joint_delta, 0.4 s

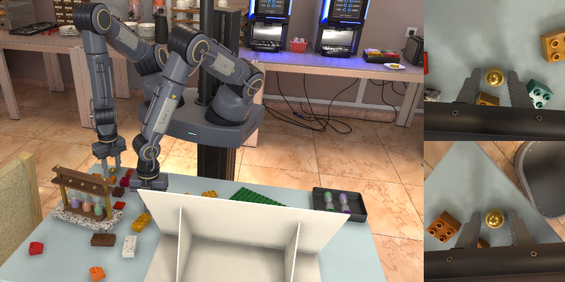R joints -14 57 -20 121 -41 5 -25, 359 -181 16, 0 0 -100, -93 37 0, 38. L joints -20 66 -11 95 -21 26 57, 466 75 16, 0 0 -100, -39 92 0, 38. Torso joints 525. Base. Camera 1158 632 742, -78 -39 -48, -46 89 3

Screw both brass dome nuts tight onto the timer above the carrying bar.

R501501502498500502500465 L500501500501500499500462 B500500500
